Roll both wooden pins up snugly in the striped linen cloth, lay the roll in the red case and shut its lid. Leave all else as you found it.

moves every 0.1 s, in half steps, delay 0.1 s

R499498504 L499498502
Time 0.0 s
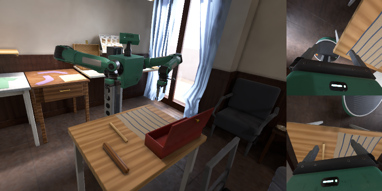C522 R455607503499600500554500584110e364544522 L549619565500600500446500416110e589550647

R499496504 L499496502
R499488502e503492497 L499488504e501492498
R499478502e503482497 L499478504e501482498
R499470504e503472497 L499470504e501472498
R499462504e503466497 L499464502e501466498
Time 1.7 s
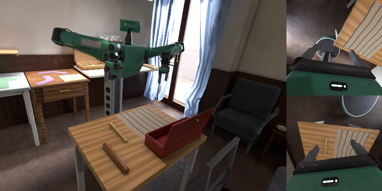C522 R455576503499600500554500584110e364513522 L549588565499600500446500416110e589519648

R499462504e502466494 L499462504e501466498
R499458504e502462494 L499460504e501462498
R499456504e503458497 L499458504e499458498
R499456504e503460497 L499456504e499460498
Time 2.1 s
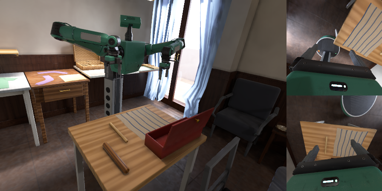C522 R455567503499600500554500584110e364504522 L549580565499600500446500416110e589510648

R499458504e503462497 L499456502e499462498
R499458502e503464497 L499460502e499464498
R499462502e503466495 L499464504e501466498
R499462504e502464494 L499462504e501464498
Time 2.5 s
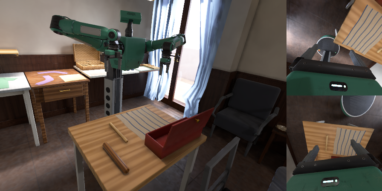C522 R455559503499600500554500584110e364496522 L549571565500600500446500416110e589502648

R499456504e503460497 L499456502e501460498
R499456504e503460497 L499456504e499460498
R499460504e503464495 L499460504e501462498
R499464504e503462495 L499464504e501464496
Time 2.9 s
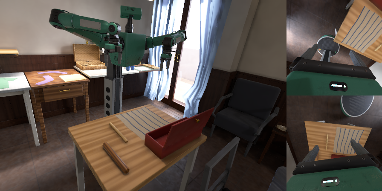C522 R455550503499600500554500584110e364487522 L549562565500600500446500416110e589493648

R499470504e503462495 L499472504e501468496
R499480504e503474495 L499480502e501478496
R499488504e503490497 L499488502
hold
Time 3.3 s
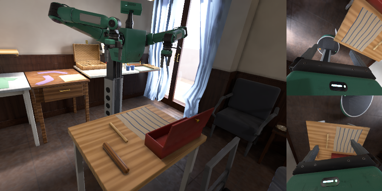C522 R455545503499600500554500584110e364481522 L549557565499600500446500416110e589488647

hold
hold
hold
B500499499
B503495492
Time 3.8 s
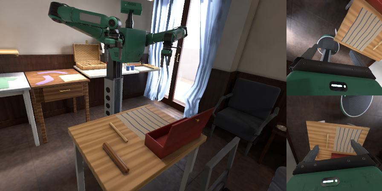C522 R454544503499600501554500584110e364481522 L549557565500600500446500416110e589488647

L499498504 B509487479
B515477465
B519469453
B522463444
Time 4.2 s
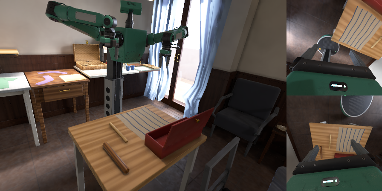C522 R444544496499600500561501580110e352481520 L543556551499600500440499420110e588488623

B525457435
B527453430
B528452427
B527453428
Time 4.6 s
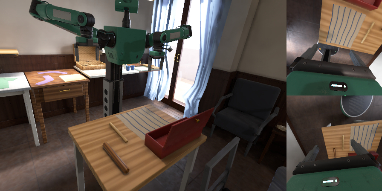C522 R411544478499600501575500566110e325481522 L519557511499600500425500434110e578488572

B526456432
B524460438
B521465446
B516473458
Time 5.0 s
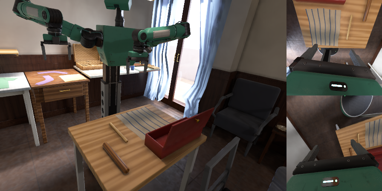C522 R376545467500600501587500549110e303481528 L489557478500600501413500450110e561488530

B512481470
B506490484
hold
hold
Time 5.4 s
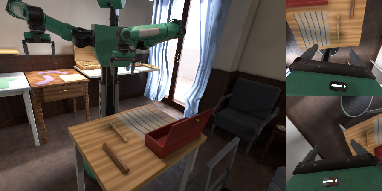C522 R362545466500600501591500542110e296481531 L475557468500600501410500457110e554488517

hold
hold
hold
hold
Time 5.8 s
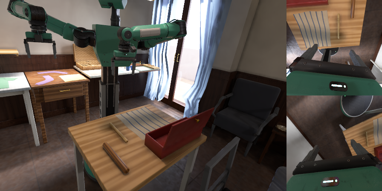C522 R363544467500600501591500542110e296481531 L476556469500600500410500457110e553488517

hold
hold
hold
hold
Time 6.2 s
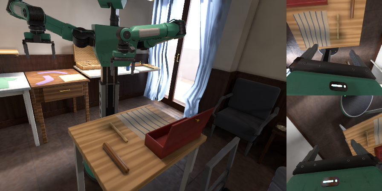C522 R363544466500600501591500542110e296481530 L476557469500600500410500457110e553488517

E508502
E530507
E562515
E595522
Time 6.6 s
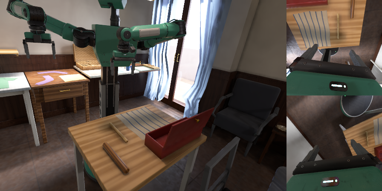C522 R363544466500600501591500542110e296481531 L476557468500600500410500457110e553488517

E619528
E630530
E625529
E606525
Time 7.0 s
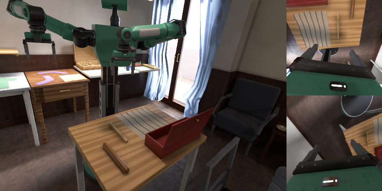C522 R363544466500600501591500542110e296481531 L476557469500600500410500457110e553488517

E573517
hold
hold
hold
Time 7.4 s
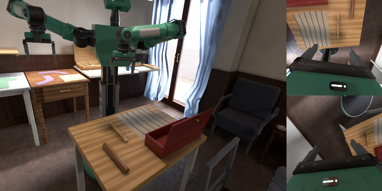C522 R363544466500600501591500542110e296481531 L476557469500600500410500457110e553488517

hold
hold
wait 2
R526516491498516499468 L528518512500486500460
R549532477498532499500 L556538521498472499460
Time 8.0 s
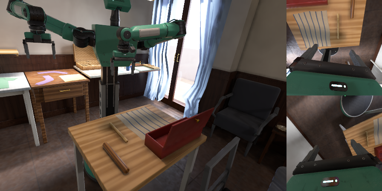C522 R363545466500600500591500541110e296482528 L476557469500600500410500456110e555488518

R559540472500538500500 L570548521498466499460
R558538471500538500500 L572548522500464500460
R550534476500534500500 L564544523500466500460
R544530481498530499500 L558538522500470500475e538510530
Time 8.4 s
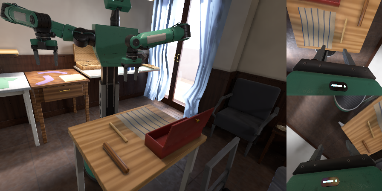C522 R376554459500600501599500514078e298497508 L492568473500600500425500434038e566493525

R537528484498528499500 L550534522500472500500e534512528
R533526483500528500500e535688427 L547532520500476500500e531516526
R533526483500526500500e546650439 L545532516500478500500
R540526483500524500500e547598447 L552534516500474500500
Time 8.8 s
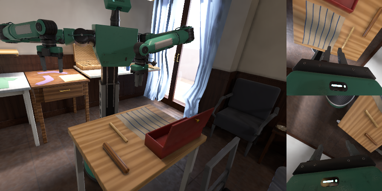C522 R384560455500600500600500492078e304529494 L502576477500600500440500420024e573495531

R548530479499530502500e549566449 L560538521500470500500
R554534476499536502500e549548449 L570546525498466499500
R558536474500536500500e551534450 L574550526498464499500
R557538473500536500500e545524455 L571550524500462500500
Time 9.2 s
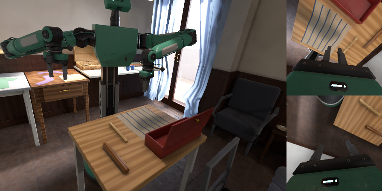C522 R394568449500600500595501468078e314540483 L516585481500600500461500408024e582500540

R554538474498538499500e544518460 L571548524500462500500
R554538474498538499500e546518461 L571548524500464500500
R555538472498538499500e547518462 L571548526500464500500
R555536472498538499500e549516463 L570548525498464499500
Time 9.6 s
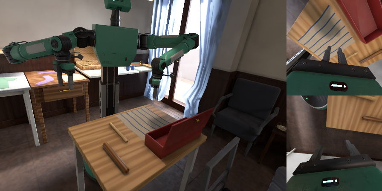C522 R406577442500600500582501443078e324544474 L532597486500600500489500401024e589505550

R556536475500536500500e552524465 L571550523498464499500
R556538475500536500500 L571550523500464500500
R555538472498538499500 L573548525500462500500
R555538472498538499500 L570548525500462500500
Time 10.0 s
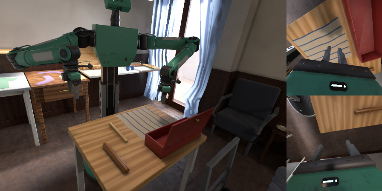C522 R419586436499600501562501422078e336550468 L547608491500600500517500401024e594511560

R554538474500538500500 L570548525500464500500
R554538474500538500500 L571550523498464499500
R555538472498536499500 L571550524498464499500e510522531
R555538472498536499500 L569548522500464500500e508518524
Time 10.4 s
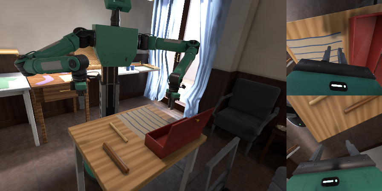C522 R431594429499600501537501407078e348557463 L563619496500600500544500410024e597517568

R552538472498538499500 L565546522500464500500
R552538472500538500500 L553536518498472499500
R552538472500538500500 L528518512498486499500
R553538471498538499500
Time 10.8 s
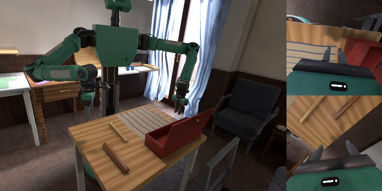C522 R443604422499600501508501400078e362563461 L576629500500600500564500423024e599521573

R552538472498536499500
R552538472498536499500
R552538472498538499500
R552538472500538500500
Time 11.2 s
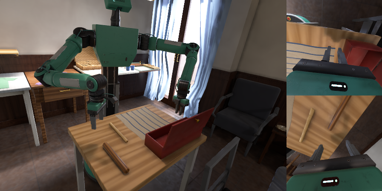C522 R455612416500600500480500402078e376567460 L576629500500600500564500423024e599521573

R553536471500536500500
R553536471498536499500e579512505
R552538472498538499500 L499498502
R551540474500538500500
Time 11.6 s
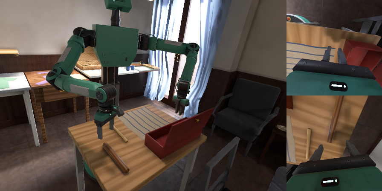C522 R468621409500600501453501412078e392569461 L576629500500600500564500423024e599520573

R553540471498538499500
R551548471497536501500
R542556477497528501500
R529556486498520499500
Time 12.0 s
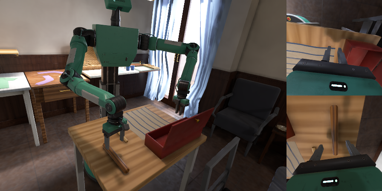C522 R479632402499600501430500428078e410568463 L577629500500600500564500423024e599520573

R512532493498510499500
hold
hold
R494498501
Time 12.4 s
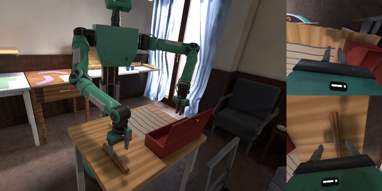C522 R482638401499600500425500433078e415567464 L577629500500600500564500423024e599520573

hold
hold
R496496502 L496498502
R493494503 L494496501
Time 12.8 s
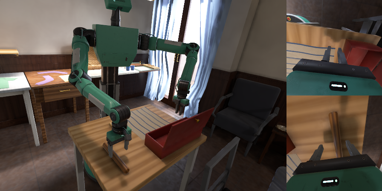C522 R482638401500600500426500433078e414567464 L577629500500600500564500423024e599520573

hold
hold
hold
R492524502500502500500
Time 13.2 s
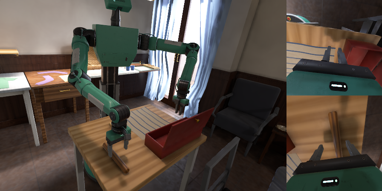C522 R482638401500600500426500433078e414568464 L576628500500600500564500423024e599520573

R483550501
R482554502500502500500
R487544501
R493534503
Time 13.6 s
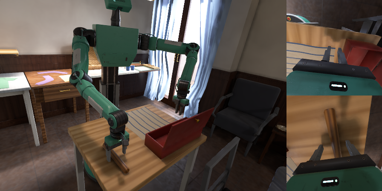C522 R479648401500600500425500434078e416569466 L576629500500600500564500423024e599520573

R496522502
R496520502
hold
hold
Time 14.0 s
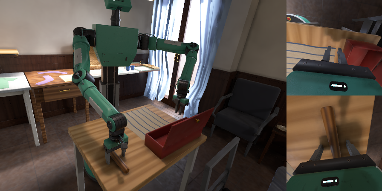C522 R479649400500600500424499435078e419568466 L576628500500600499564499423024e598520572

hold
R496506502501500498460
R496494502501500498460
R498490503501500498460
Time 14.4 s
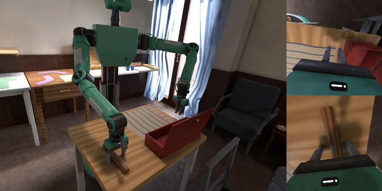C522 R479649400499600500424499435058e417569466 L576629500500600500564500423024e598521572

R498490506500500500460
R496492507500500500471
R497494505
hold
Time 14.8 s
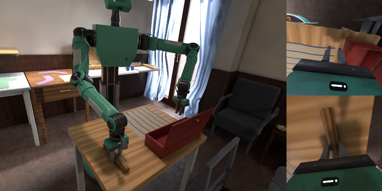C522 R479649401499600500424500435029e416569465 L576628500500600500564500423024e599520573

hold
hold
hold
hold
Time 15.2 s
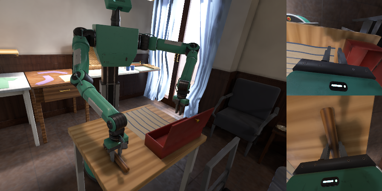C522 R479649401500600500424500435029e416569465 L576629500500600500564500423024e599520573

hold
hold
R496496502
hold
R495496504
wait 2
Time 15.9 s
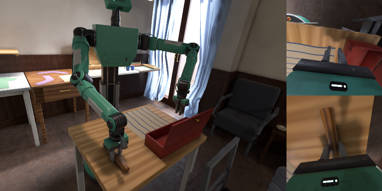C522 R479649401500600500424500435029e415570465 L576629500500600500564500423024e599520573

R497468505500498500500
R497442512500496500500e473502494
R496432538500488500500
R495442569500480500500
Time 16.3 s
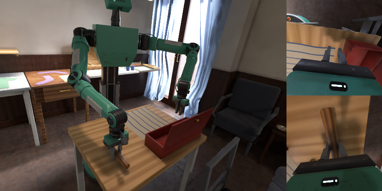C522 R479641403499600500426500433029e408572464 L576629500500600500564500423024e599520573

R496462592501472498500
R497486602501470498500
R502498605502468501500
R509500602502464501500
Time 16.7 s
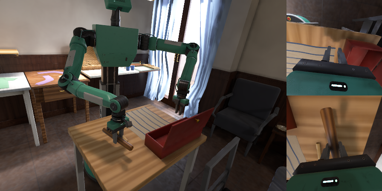C522 R479634423500600499441499419029e395578467 L576628500500600500564500423024e599520573

R516500598502462501500e495522518
R525498589500464500500
R532498582500464500500
R538498573502464501500
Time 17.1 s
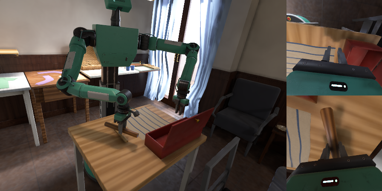C522 R483634443500600499466499406029e394582470 L576628500500600500564500423024e598520572

R541498568503464499500
R544498563501464498500
R548498558500464500500
R550496555500464500500
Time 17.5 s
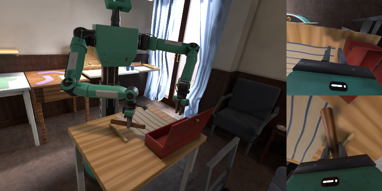C522 R493635458500600500493500400029e402582471 L576629500500600500564500423024e599520572

R551496553500464500500
R554498553501464498500e554498512
R554496553501464498500e555498515
R551496553500466500500e555494515
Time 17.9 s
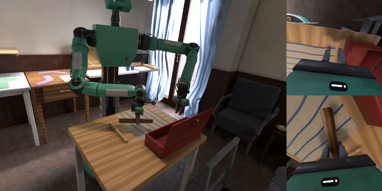C522 R505635469500600500521501402029e414581473 L576629500500600500564500423024e598520572

R552496552498464499500e558490515
R552500552498464499500
R552504552500464500500
R550514551500466500500
